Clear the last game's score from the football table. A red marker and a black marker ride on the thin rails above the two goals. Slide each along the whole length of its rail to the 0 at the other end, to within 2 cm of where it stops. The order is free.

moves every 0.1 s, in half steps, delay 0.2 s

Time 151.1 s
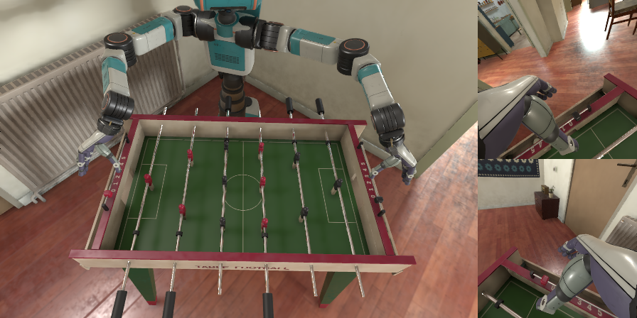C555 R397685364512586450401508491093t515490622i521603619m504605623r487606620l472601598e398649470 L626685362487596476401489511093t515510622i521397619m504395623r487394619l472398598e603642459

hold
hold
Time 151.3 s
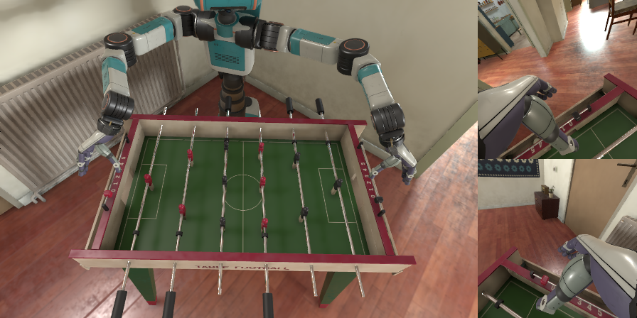C555 R397685364512586450401508491093t515490622i521603619m504605623r487606620l472601598e398649470 L626685362487596476401489511093t515510622i521397619m504395623r487394619l472398598e603642459

hold
hold
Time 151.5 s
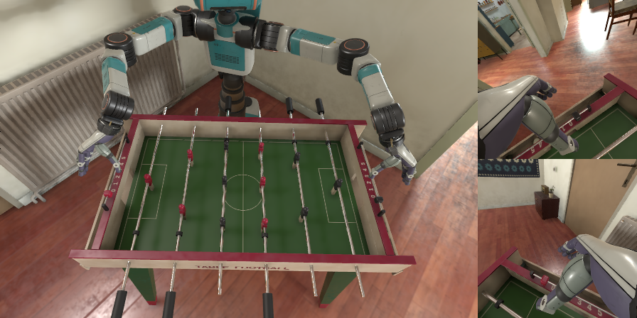C555 R397685364512586450401508491093t515490622i521603619m504605623r487606620l472601598e398649470 L626685362487596476401489511093t515510622i521397619m504395623r487394619l472398598e603642459

done
